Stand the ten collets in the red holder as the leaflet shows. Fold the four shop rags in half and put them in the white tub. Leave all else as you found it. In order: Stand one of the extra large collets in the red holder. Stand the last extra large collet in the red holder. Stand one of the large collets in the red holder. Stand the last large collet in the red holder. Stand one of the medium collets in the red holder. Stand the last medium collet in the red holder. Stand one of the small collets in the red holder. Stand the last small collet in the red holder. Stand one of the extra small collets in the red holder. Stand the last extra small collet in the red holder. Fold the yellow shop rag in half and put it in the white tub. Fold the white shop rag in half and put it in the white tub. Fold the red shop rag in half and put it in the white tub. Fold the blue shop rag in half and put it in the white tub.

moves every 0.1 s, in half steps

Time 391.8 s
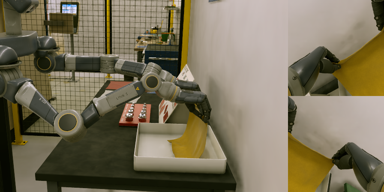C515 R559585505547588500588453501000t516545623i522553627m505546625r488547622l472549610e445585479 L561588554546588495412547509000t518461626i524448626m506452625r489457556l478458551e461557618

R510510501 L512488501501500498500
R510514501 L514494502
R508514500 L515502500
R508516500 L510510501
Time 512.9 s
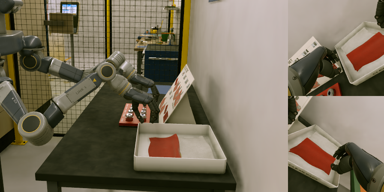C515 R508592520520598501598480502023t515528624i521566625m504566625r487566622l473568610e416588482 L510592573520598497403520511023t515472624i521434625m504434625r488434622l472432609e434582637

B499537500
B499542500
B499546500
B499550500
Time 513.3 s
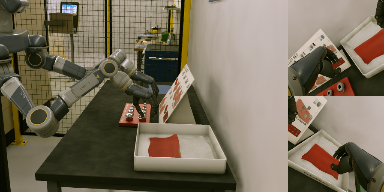C515 R508592538520598501598480502023t515528624i521566625m504566625r487566622l473568610e416588500 L511592591520598497403520511023t515472624i521434625m504434625r488434622l472432609e434582655

R497498503 B499553501
B499557500
B499560500
B499562500
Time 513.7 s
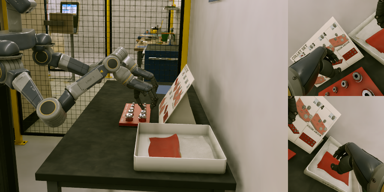C515 R509592563520598501598480502023t515528624i521566625m504566625r487566622l473568610e417588525 L511592616520598497403520511023t515472624i521434625m504434625r488434622l472432609e434582680

B498564500
B498567500
B498569500
B499571501
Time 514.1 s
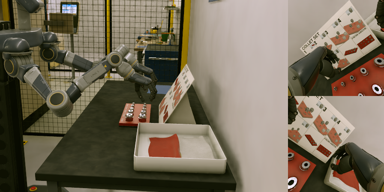C515 R509592592520598501598480502023t515528624i521566625m504566625r487566622l473568610e417588554 L511592646520598497403520511023t515472624i521434625m504434625r488434622l472432609e435582709

B499572501
B498573500
B498574500
B498574500
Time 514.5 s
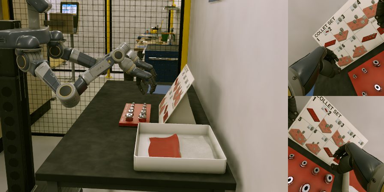C515 R509592625520598501598480502023t515528624i521566625m504566625r487566622l473568610e417588587 L512592678520598497403520511023t515472624i521434625m504434625r488434622l472432609e435582741

B498574500
B499573500
B499572500
B498571500
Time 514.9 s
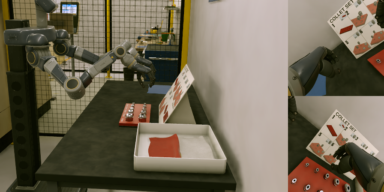C515 R510592658520598501598480502023t515528624i521566625m504566625r487566622l473568610e418588619 L512592711520598497403520511023t515472624i521434625m504434625r488434622l472432609e435582774

B498570500
B499569500
B499567500
B498564500
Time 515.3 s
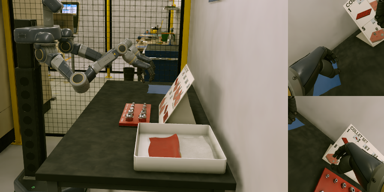C515 R510592688520598501598479502023t515528624i521566625m504566625r487566622l473568610e418588650 L512592742520598497403521511023t515472624i521434625m504434625r488434622l472432609e436582804

B498561501
B499559501
B499556500
B499552500
